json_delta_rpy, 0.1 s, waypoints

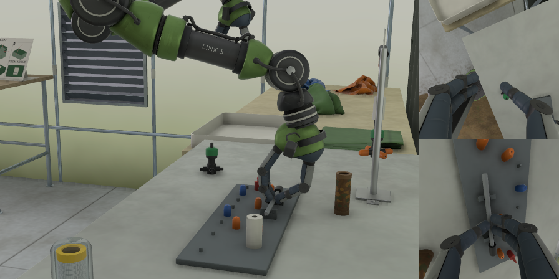R 646 -251 40, -32 11 -94, -88 32 34, 0, tips 0 -7 143, 12 10 146, -12 10 146. L 603 210 254, -7 7 -99, 71 -70 -10, 38, tips 0 28 145, 12 -27 147, -12 -27 147. Base. Camera 454 -1258 380, 6 97 -22, 100 -6 1

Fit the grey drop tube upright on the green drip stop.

{"right": {"position": {"x": -9.7, "y": 10.8, "z": 36.3}, "rotation": {"roll": -7.1, "pitch": -3.6, "yaw": 6.3}, "thumb": {"thumb_x": 0.0, "thumb_y": 1.9, "thumb_z": 0.1}, "index": {"index_x": 0.0, "index_y": -4.9, "index_z": -2.0}, "middle": {"middle_x": 0.0, "middle_y": -4.9, "middle_z": -1.9}}, "left": {"position": {"x": 0.0, "y": 0.3, "z": -0.2}, "rotation": {"roll": 0.2, "pitch": 0.2, "yaw": -0.2}, "thumb": {"thumb_x": 0.0, "thumb_y": 0.1, "thumb_z": 0.7}, "index": {"index_x": 0.0, "index_y": -0.4, "index_z": 0.1}, "middle": {"middle_x": 0.0, "middle_y": -0.4, "middle_z": 0.1}}, "base": {"forward": 0.0, "left": -0.1, "turn_left": 0.0}}
